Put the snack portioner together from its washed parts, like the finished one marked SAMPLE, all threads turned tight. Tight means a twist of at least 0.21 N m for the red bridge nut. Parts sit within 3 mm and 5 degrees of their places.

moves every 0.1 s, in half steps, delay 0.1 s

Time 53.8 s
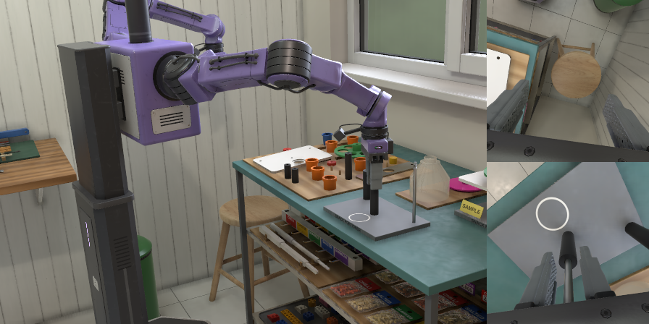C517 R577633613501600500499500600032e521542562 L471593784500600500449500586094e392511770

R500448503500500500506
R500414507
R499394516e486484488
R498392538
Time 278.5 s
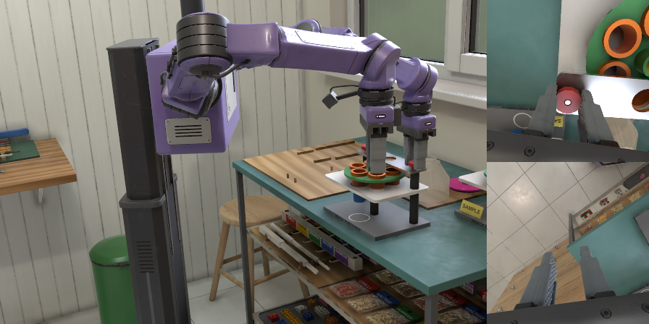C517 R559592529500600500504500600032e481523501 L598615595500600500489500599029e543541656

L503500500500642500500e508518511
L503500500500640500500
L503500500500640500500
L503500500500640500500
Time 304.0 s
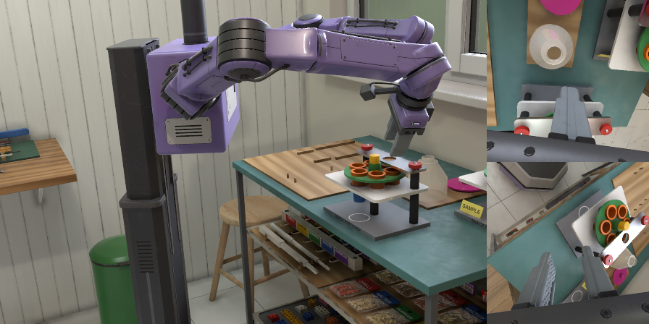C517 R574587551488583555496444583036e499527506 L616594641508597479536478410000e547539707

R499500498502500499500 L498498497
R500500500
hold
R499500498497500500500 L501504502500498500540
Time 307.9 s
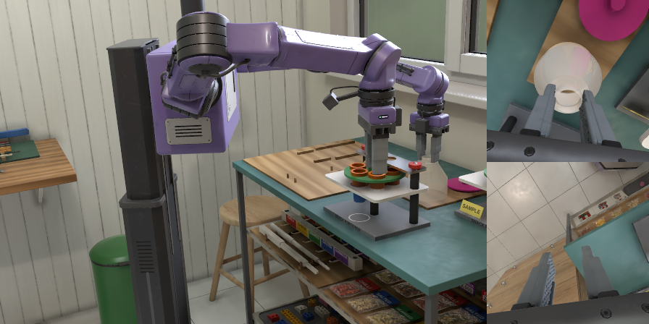C517 R559593529500600500495500600036e481523501 L621628645500600499567500425032e552554688

R515496524517498503500 L500448500
R525492538529496506500 L500410500
R531490549537494507500 L498384501
R537488557543494508500 L490370497e495438514
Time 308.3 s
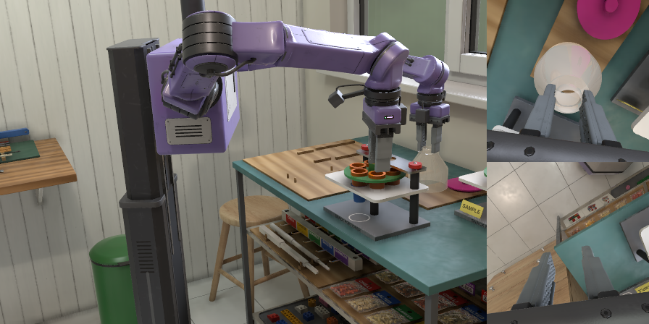C517 R563592534497599514493486599036e485523503 L621616645500600500567500425032e551548690

R538486559546494509500 L481372494498500501500e491440521
R541486560547494508500 L476398490488500497500
R539484558547494508500 L476428488474500492500
R541484560547494508500 L474452484465500489500
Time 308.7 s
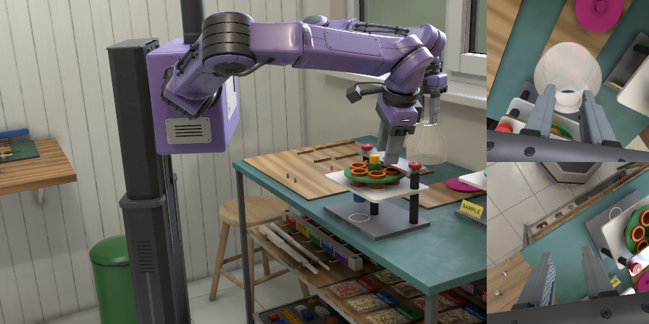C517 R570589545490590542491457590036e494524505 L618597643503600491567491426032e549539697

R539482561547494508500 L473462483458500486500
R539482558547494508500 L469464481455500486500
R538482556547494508500 L465464479455500486500
R538482556547494508500 L461462477455500486500
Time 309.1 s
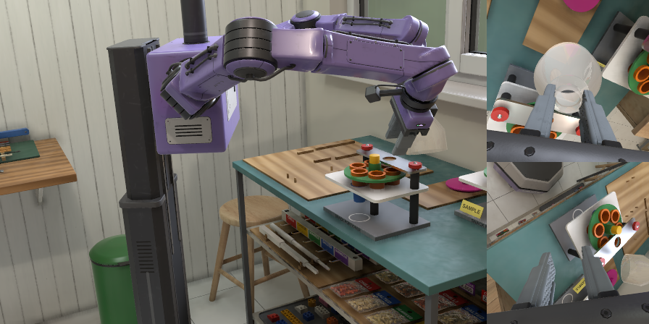C517 R577586555483574565490433574036e503528508 L613591640512594467565467431032e545537713

R538480556547494508500e556544523 L459464478455500486500e466524589
R540480555547494508500 L459462478455500486500
R540480555546494509500 L459464480455500486500
R539480553546494509500 L459460480454500484500
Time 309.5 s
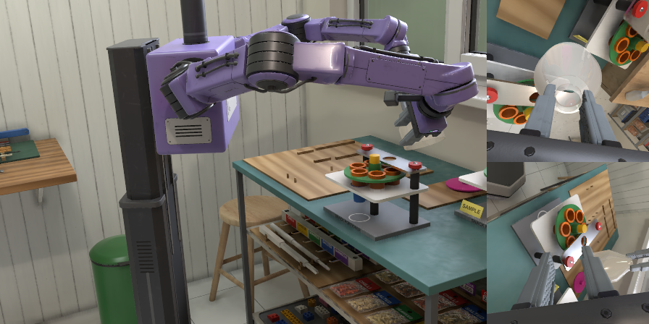C517 R583583563478556580492417556036e513535513 L607586636519582447562448441032e539541727

R539480553546494509500 L458462479454502484500
R536480550549496509500 L458460479454502484500
R531480547549496509500 L459460480455502486500
R525480541549494509500 L457458482455500486500
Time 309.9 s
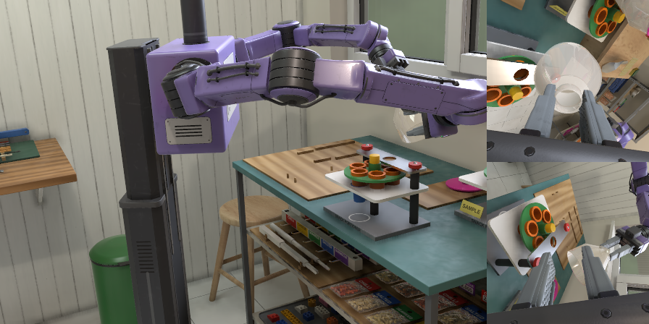C517 R589579572472531591495405531036e522544520 L600579633526563427555428457032e532546737

R520482538546494509500 L457458482455500486500
R517484537543494508500 L455458483455500486500
R516486545536496506500 L457458484455500486500
R513486572525498504500 L457458484455500486500
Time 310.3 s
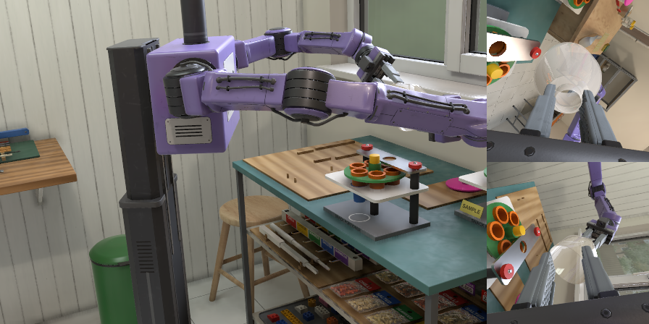C517 R592577578468506595499400506036e528554527 L592572630530540413549416478032e525551744

R507488599 L457458484454500484500
R498492600 L455456486454500484500
R491496583 L457458489457500484500
R489498550 L466464490463500487500
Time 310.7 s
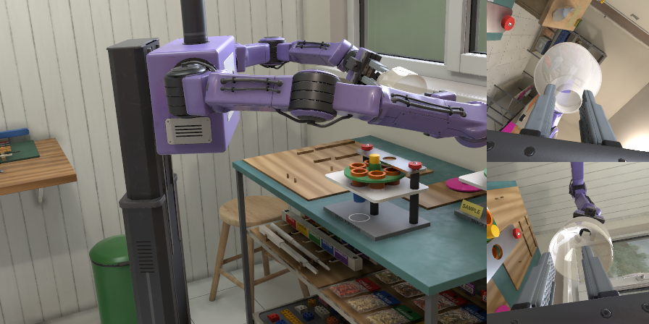C517 R593575594467500594500400500036e530553530 L585565627533513406541409501032e520560748

R494500522 L474474492473500490500
L485484493484500495500
hold
hold
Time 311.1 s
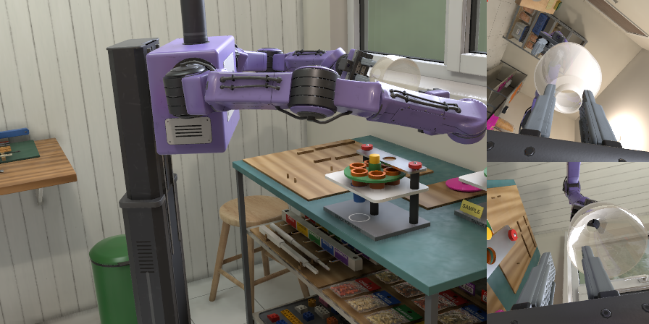C517 R592575597468500595500400501036e530552530 L582561626533500406537408512032e518567748

hold
L498500501499500498500
hold
hold
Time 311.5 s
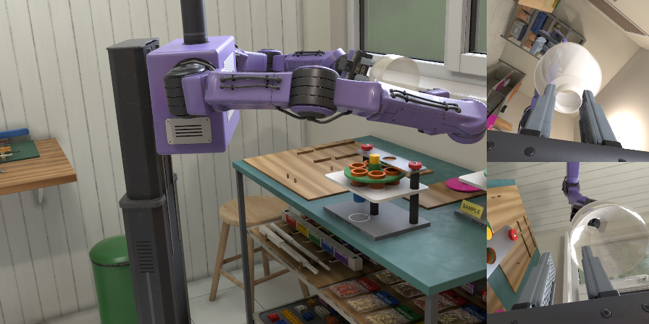C517 R592575597468501595500400501036e530552530 L582561626533500406536408513032e517568748

hold
hold
R496500515
R491500529
R488498541
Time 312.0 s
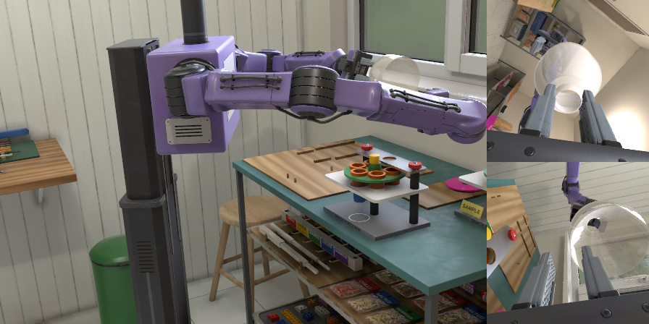C517 R591575599468500595500400500036e530552530 L582561626533500406536408513032e517568748

R487498547
R486498545
R488500541
R492500526
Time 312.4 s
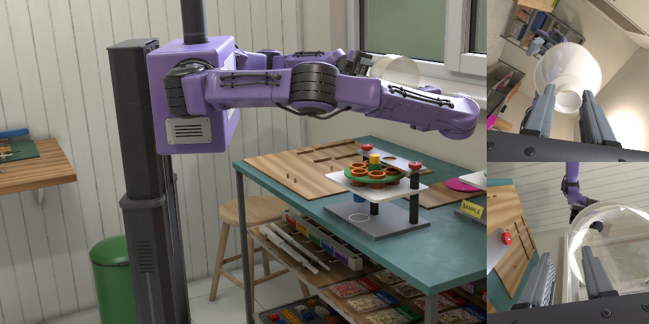C517 R589575606468500595500400501036e530550531 L582561626533500406536408513032e517568748

hold
hold
R500500500500500500464
hold
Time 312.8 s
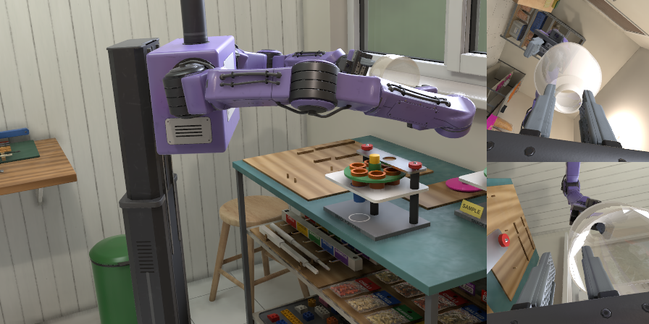C517 R589575608468501595500400501027e530549531 L582561626533500406536408513032e517568748

hold
hold
hold
hold
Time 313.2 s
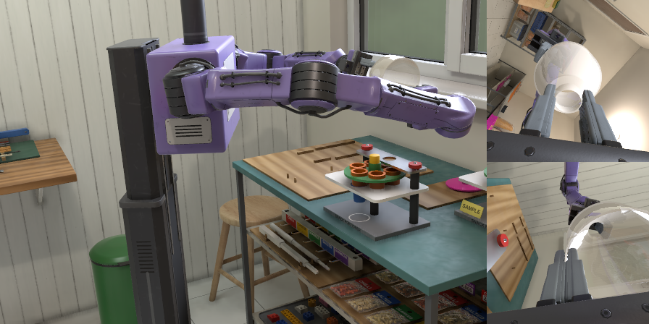C517 R589574608468500595500400500003e530550531 L582562626533500406536408513032e517568748

L499498498500500500519
hold
hold
hold
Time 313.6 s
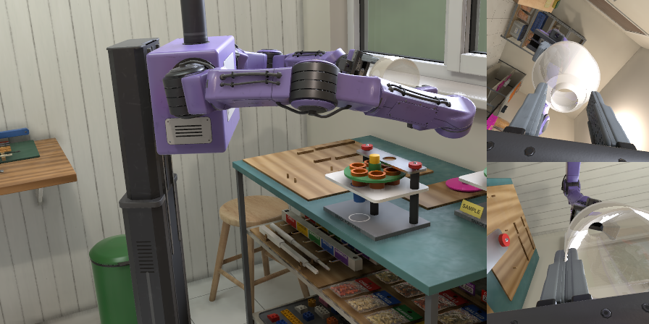C517 R589575608468501595500400501003e530549531 L582561626533500406536408513051e517567748

L495500514
L487500539
L479502567501500502500
L476506589507500503500
